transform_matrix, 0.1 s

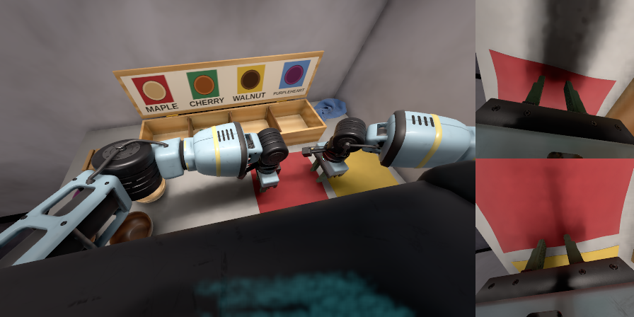R 369 -359 33, -1 0 -100, 100 0 -1, 36. L 373 -146 34, -1 0 -100, 100 -1 -1, 39. Base. Head -12 55. Camera 146 -14 551, 56 -11 -82, -20 -98 0
right matrix: 0.003 1.000 -0.008 0.369 1.000 -0.003 -0.001 -0.359 -0.001 -0.008 -1.000 0.033; gripper: 0.036
left matrix: 0.010 1.000 -0.006 0.373 1.000 -0.010 -0.003 -0.146 -0.003 -0.005 -1.000 0.034; gripper: 0.039
base: 0.000 0.000 0.000
head: -0.201 0.967

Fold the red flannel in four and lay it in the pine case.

right matrix: 0.005 1.000 -0.007 0.370 1.000 -0.005 -0.002 -0.360 -0.002 -0.007 -1.000 0.018
left matrix: 0.011 1.000 -0.005 0.373 1.000 -0.011 -0.006 -0.146 -0.006 -0.005 -1.000 0.019
